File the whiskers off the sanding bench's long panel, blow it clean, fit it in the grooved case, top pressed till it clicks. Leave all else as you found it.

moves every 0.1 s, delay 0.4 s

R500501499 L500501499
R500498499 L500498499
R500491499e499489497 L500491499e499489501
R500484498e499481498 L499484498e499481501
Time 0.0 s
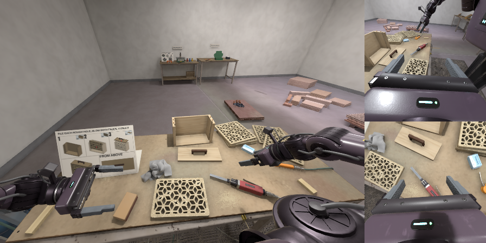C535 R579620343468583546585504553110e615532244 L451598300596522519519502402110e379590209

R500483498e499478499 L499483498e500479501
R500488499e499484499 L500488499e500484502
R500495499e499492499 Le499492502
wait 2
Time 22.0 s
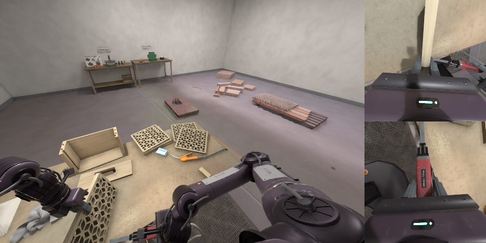C535 R474665288458589518481471594043e570602317 L405646299521598504597479513018e377564226

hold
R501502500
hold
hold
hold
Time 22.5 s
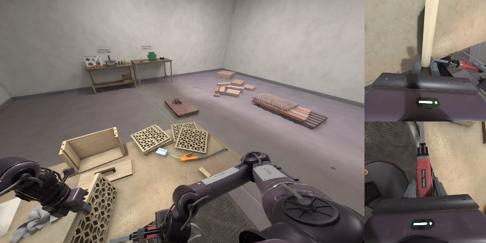C535 R474665288458589518481471594043e570602317 L405646299521598504597479513018e377564226

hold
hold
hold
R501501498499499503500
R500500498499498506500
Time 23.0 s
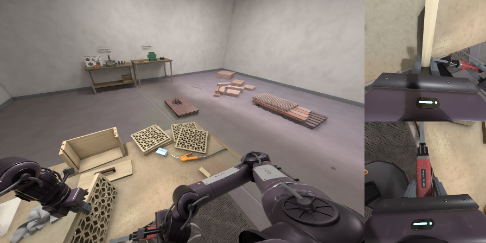C535 R474665288458589518481471594043e570602317 L405646299521598504597479513018e377564226

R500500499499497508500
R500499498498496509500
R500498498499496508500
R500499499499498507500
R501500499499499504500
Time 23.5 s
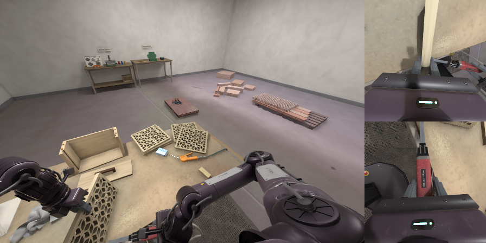C535 R473665288453587517480471594043e577599316 L405646299521598504597479513018e377564226

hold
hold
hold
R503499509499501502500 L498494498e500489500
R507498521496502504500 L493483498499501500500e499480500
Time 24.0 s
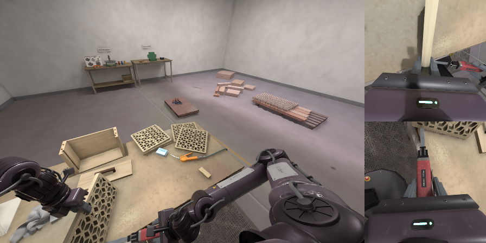C535 R473664288443581512479471593043e583596315 L404646299520598504597479513018e377564226

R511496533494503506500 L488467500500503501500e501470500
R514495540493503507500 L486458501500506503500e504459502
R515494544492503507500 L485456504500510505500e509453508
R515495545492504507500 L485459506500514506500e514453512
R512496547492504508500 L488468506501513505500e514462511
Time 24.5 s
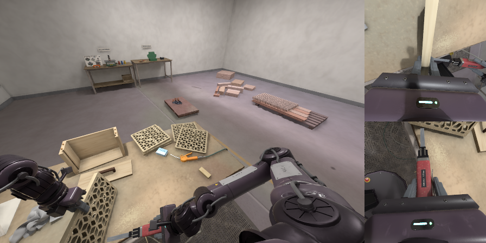C535 R475664294440580510482475595043e590590313 L403641299521598502597479512018e378557225

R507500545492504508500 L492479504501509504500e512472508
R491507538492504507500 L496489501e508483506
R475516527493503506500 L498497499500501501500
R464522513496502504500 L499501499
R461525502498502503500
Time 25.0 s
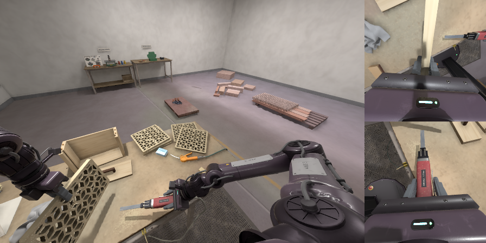C535 R481662319430571502491488599043e598581310 L394620301512599499599488492018e383537229

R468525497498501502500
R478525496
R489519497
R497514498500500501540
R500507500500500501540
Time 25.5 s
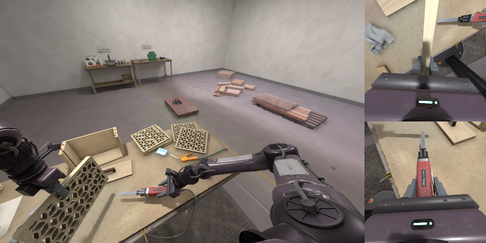C536 R466673329424565498496498600043e582594315 L394619302511599499599489489018e384536229

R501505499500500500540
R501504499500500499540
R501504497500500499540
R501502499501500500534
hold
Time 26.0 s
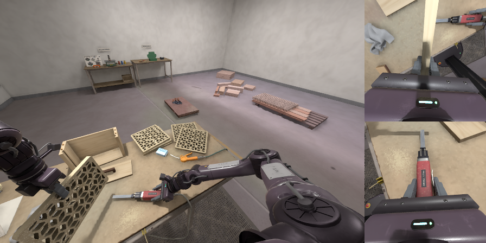C535 R461680329423564498496498600043e577598316 L394619302511599499599489489018e383536230

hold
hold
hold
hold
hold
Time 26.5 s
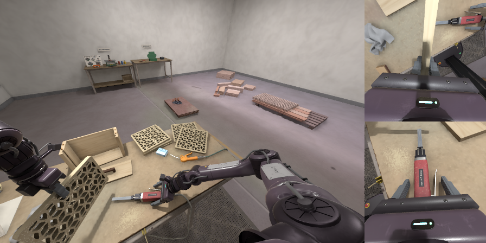C535 R461681329423564498496498600088e577598316 L394619302511599499599489489018e384536230

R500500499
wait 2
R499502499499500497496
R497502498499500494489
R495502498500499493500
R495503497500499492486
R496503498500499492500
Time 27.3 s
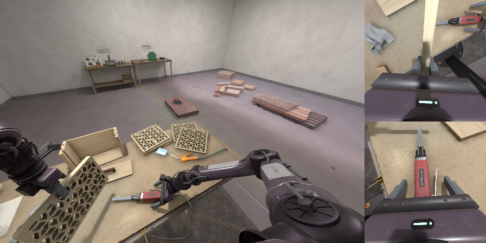C535 R461681329424565498496498600098e577598316 L394619302511599499599489489018e383536230

R497503498500499494500
R499501499500500497500
hold
hold
R501501500500500500460
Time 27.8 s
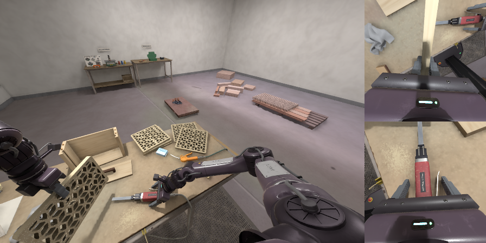C535 R459682328433574496494500600084e571597319 L394619302511599499599489489018e384536230

R501501500500500500460
R500501499500500500460
hold
R500501499500500500460
R501501499500500500460
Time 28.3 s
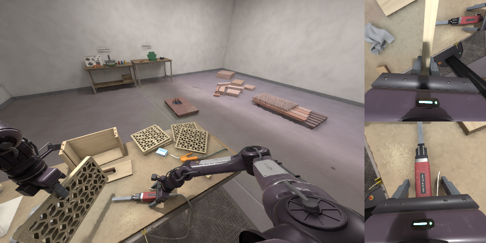C535 R459683328435576496494500600084e571597319 L394619302511599499599489489018e384536230

R501500501501500500490
R501500501501500500490
R500501500500500500490
R500501500500500501490
R500500499500500501490
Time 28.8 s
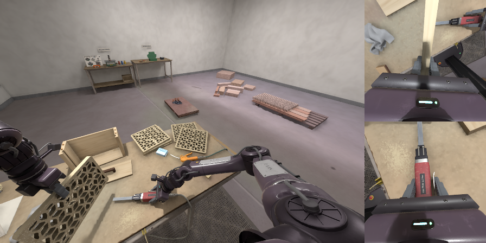C535 R459683328435576496494500600046e570597319 L394619302511599499599489489018e384536230

R500500499500500500490
R500501500500499500490
R501501500500499500490
R501501500500500500490
hold
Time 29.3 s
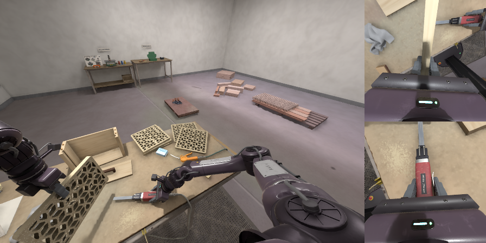C535 R459683328434575497495500600043e571597319 L394619302511599499599489489018e384536230

hold
hold
hold
hold
R500500499
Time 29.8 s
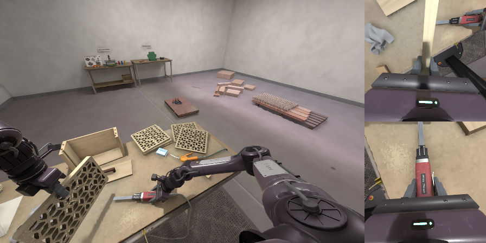C535 R459683328434575496494500600043e571597319 L394619302511599499599489489018e384536230

R500499499
hold
hold
R507496499
R517492500
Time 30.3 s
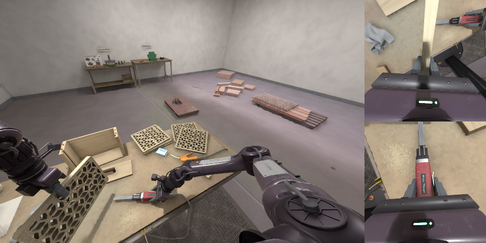C535 R459683328434575496494500600042e571597319 L394619302511599499599489489018e384536230

R526488502
R533486501
R536484500
R534484496501499499500 L501501498
R525485485504498498500 L503507497501497499500
